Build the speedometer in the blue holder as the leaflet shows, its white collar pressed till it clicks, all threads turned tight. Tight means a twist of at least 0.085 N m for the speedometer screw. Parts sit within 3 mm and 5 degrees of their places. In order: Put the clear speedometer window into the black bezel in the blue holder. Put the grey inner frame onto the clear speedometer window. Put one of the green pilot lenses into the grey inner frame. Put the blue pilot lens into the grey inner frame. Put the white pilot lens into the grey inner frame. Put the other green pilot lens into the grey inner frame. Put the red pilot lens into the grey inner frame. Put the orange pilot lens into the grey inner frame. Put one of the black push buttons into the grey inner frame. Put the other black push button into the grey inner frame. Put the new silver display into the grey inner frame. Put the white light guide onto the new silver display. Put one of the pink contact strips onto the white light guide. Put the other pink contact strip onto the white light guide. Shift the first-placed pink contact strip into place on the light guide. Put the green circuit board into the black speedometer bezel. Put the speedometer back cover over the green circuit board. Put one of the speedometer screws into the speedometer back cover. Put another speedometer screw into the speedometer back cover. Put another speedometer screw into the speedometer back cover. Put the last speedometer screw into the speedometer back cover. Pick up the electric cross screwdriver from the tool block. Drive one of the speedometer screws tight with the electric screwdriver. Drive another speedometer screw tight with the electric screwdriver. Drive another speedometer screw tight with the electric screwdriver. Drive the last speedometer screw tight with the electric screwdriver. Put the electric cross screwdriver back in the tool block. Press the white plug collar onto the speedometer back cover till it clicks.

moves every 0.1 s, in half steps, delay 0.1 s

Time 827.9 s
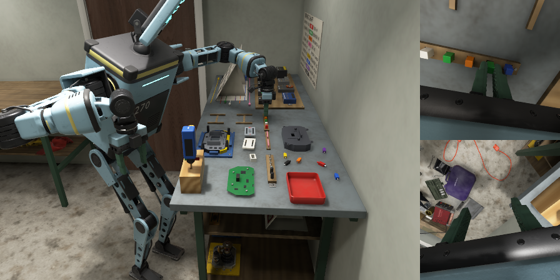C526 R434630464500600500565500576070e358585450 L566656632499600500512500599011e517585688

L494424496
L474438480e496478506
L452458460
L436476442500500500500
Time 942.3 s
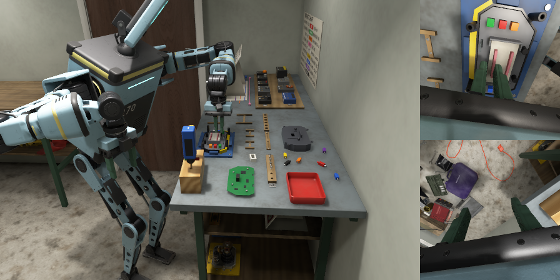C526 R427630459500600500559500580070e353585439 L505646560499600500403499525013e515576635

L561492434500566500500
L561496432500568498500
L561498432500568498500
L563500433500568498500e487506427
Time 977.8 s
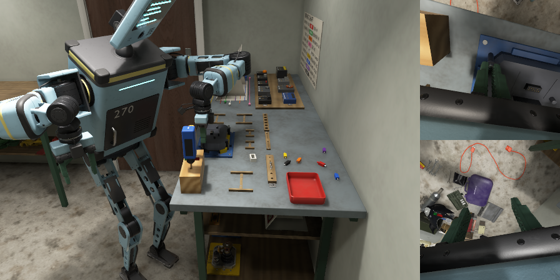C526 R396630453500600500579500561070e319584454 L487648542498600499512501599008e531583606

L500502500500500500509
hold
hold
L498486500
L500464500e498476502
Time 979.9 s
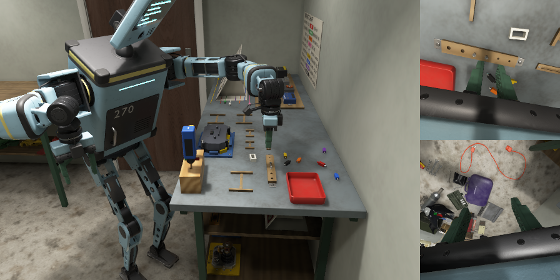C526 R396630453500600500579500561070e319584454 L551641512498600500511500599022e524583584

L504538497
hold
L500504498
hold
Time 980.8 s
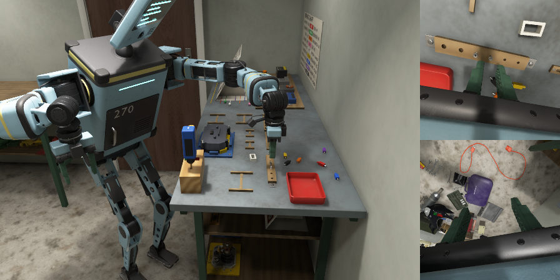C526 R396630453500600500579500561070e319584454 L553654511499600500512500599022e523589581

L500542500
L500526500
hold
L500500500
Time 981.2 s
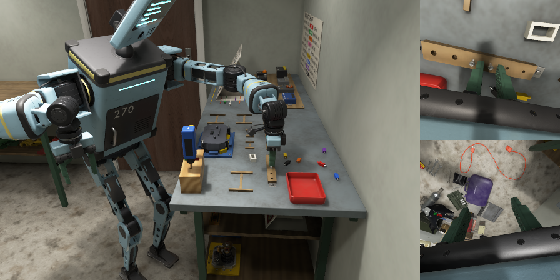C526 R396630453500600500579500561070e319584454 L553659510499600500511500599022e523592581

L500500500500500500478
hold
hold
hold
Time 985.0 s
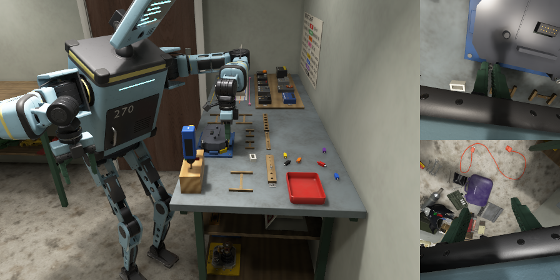C526 R396630453500600500579500561070e319584454 L513648546499600498511502599008e532583621

L500506500
hold
hold
L500502500500500500510
L500502500500500500509
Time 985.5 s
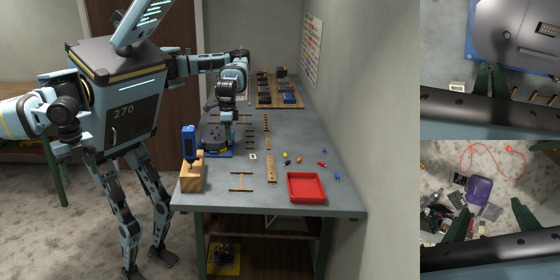C526 R396630453500600500579500561070e319584454 L513648546500600498511502599008e532584621

hold
hold
L500490500
L500468500
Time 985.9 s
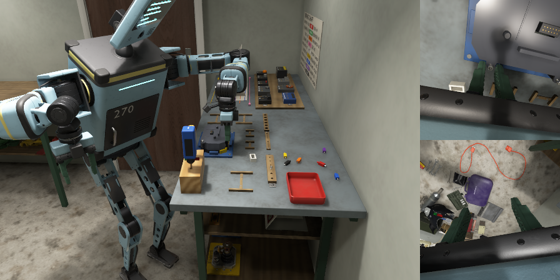C526 R396630453500600500579500561070e319584454 L513649546499600498511502599017e532584621

L508454490
L527454472
L545466450
L559478432502500500500e498486441
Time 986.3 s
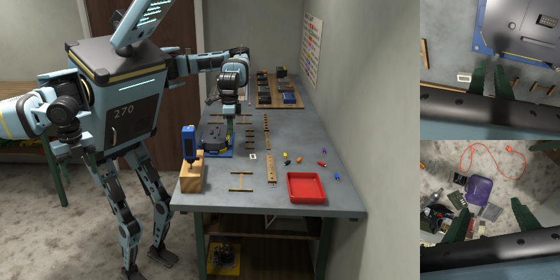C526 R396630453500600500579500561070e319584454 L516640542500600498511502599017e532581620

L570490424502500500505e495492427
L572496422e492500424
L572500424e488502425
L572502424500500500500
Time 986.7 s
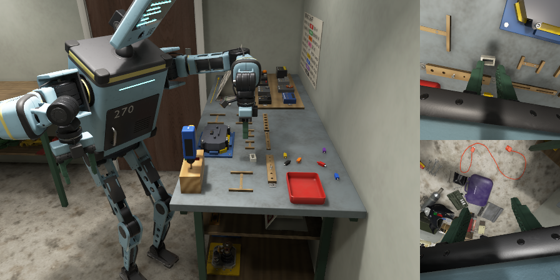C526 R396630453500600500579500561070e319584454 L531638526499600499511501599022e531579606

L568502425
L563508430502500498500
L558512437
L548524447
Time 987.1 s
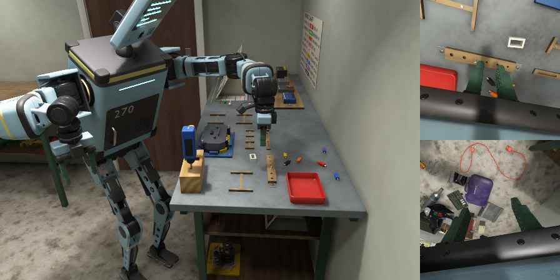C526 R396630453500600500579500561070e319584454 L547639509499600500511500599022e524582582

L538538459
L522548477
L509546492
L502530500
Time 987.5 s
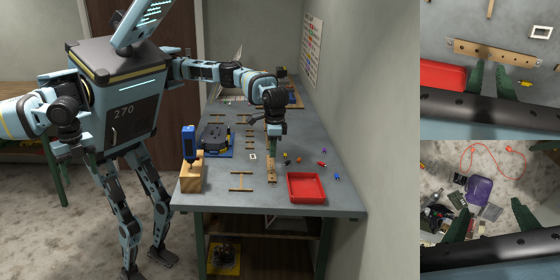C526 R396630453500600500579500561070e319584454 L552646503499600500511500599022e518586573

L500512500500500500500
hold
hold
L500522500
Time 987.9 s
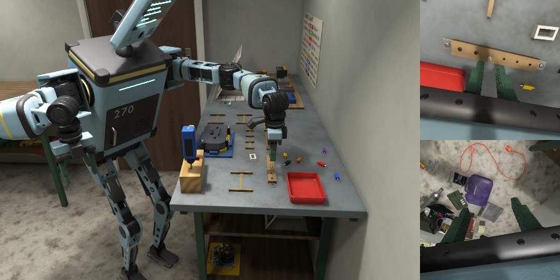C526 R396630453500600500579500561070e319584454 L552649503500600500511500599022e518588572

L502544500
L502550500
L500542500
L500524500
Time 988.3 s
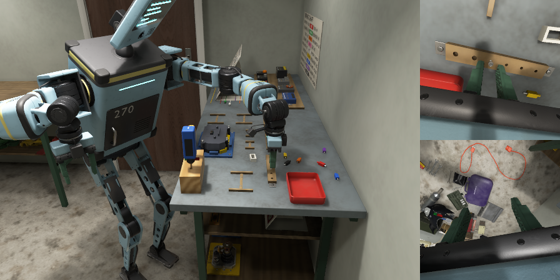C526 R396630453500600500579500561070e319584454 L552657503500600500511500599022e517592571

L500510500
L500500500
L500500500500500500478
hold
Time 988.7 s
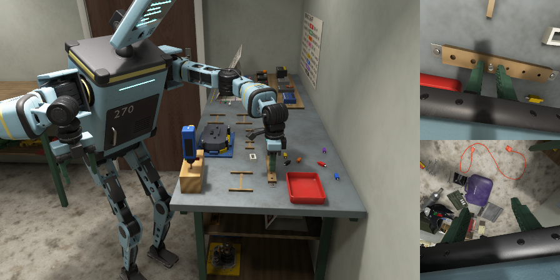C526 R396630453500600500579500561070e319584454 L552660503500600500511500599017e517594571

hold
hold
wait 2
L500476500
L500448500
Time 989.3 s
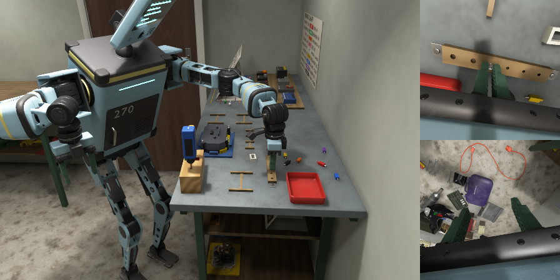C526 R396630453500600500579500561070e319584454 L552659503500600500511500599008e517593571

L500420502
L497410505
L493418516
L484440530500502500500
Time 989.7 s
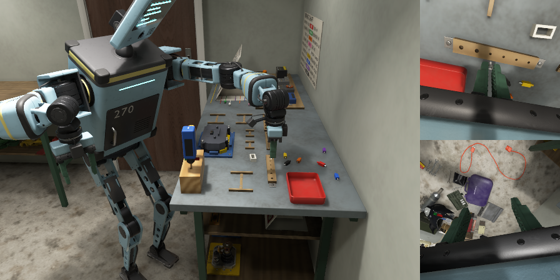C526 R396630453500600500579500561070e319584454 L552644503500600500511500599008e519586573

L474464552500504500500
L466480571500504500500e540476594
L460490584500504500500
L456496591502504502500
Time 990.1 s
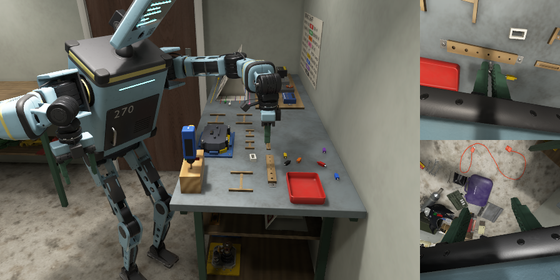C526 R396630453500600500579500561070e319584454 L547635514501600499513500599008e526579588

L454500593502504502500
L453500596500506502500
L453500596500506502500
L453502596500504502500
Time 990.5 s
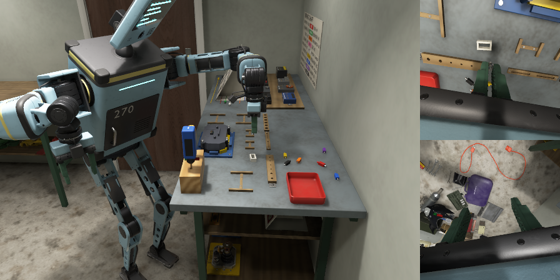C526 R396630453500600500579500561070e319584454 L537634534501600500517500599008e531578611

L452502594500504500500e495500595
L454502593500506500500e489498594
L454502595
L453502596502504502500
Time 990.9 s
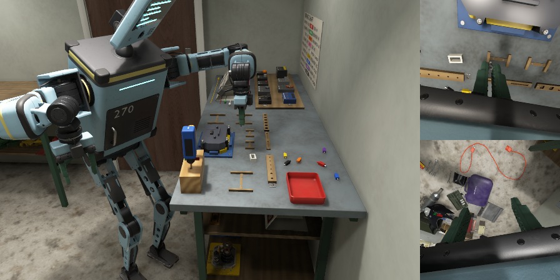C526 R396630453500600500579500561070e319584454 L527634554501600499521501598008e530578632

L452502594502506502500
L456500591
L463500577500504500500
L471502557
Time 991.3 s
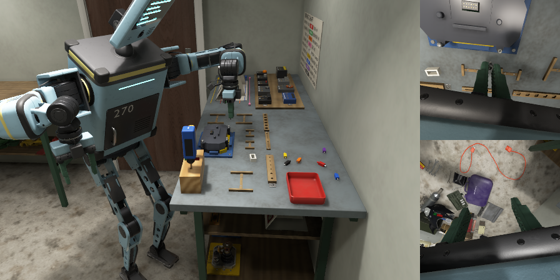C526 R396630453500600500579500561070e319584454 L517634574501600499524500597008e525581651

L485502534502502502500
hold
L500500502
hold
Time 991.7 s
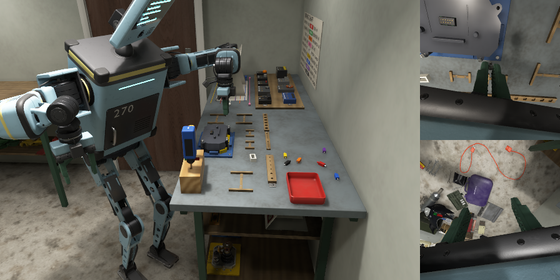C526 R396630453500600500579500561070e319584454 L513634583501600500526500597008e521582659

hold
B499498503
B497491508
L498500498 B495483516
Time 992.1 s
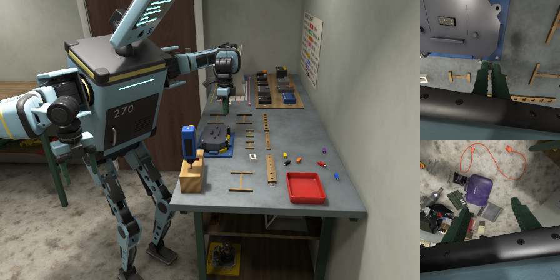C526 R396630453500600500579500561070e319584454 L512634583501600500525500597008e520582659

B492476523
B491471527
B490469529
B491470528
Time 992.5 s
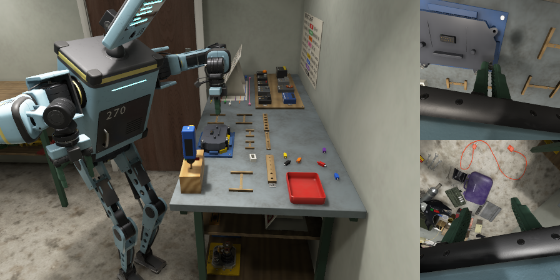C526 R395630447500600500575500567070e319584445 L502634585501600500518500598008e507582662

B492474524
B494481518
B496489511
hold
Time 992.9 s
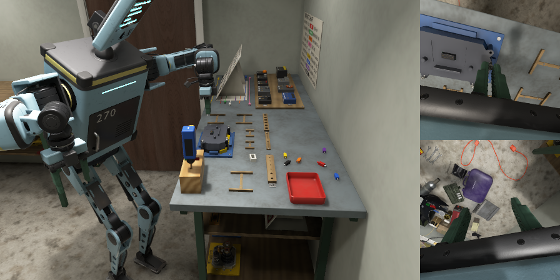C526 R395630442500600500570500571070e319584433 L492634587501600500512500599008e490582664

hold
hold
hold
hold
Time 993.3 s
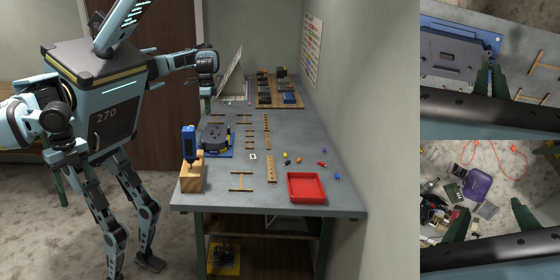C526 R395630442500600500570500572070e319584432 L492634587501600500511500599008e489582664

hold
hold
L502522500
L502544498
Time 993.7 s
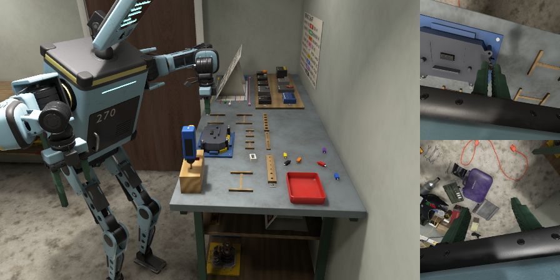C526 R395630442500600500570500572070e319584432 L492636587501600500511500599008e489583664

L500548498
L500540498
L500524500
hold
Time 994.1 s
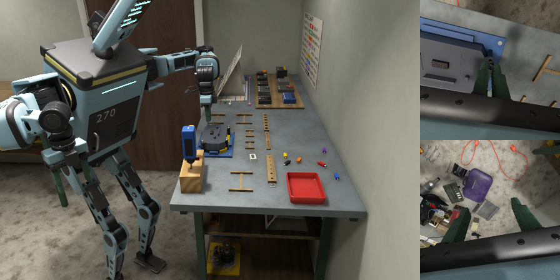C526 R395630442500600500570500572070e319584432 L492644587501600500511500599008e490585664

hold
hold
L500500498498500502500
L502502498498500504500
L502504500498500504500
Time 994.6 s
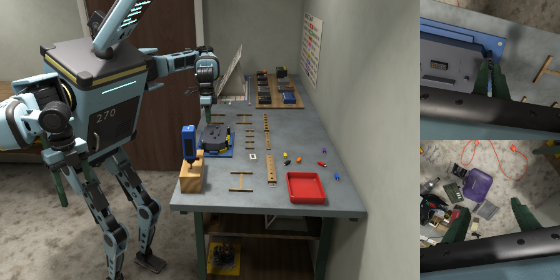C526 R395630442500600500570500572070e319584432 L492644587500600500511500599008e489585664

L500508500
L498510500
L500510500
L500508500
